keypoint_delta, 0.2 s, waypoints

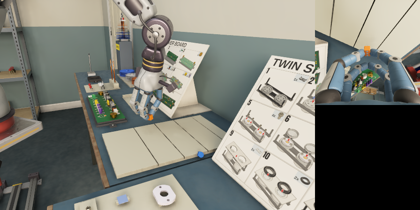R -41 265 609, -17 97 16, -60 3 -80, 8, tips 18 -12 146, 18 12 146, -18 6 144, -18 -5 144. Base. Camera 339, 0 37 93, 100 0 0

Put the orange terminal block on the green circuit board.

R476499522487503470508501477t500515493i500480490m500487493r500514493
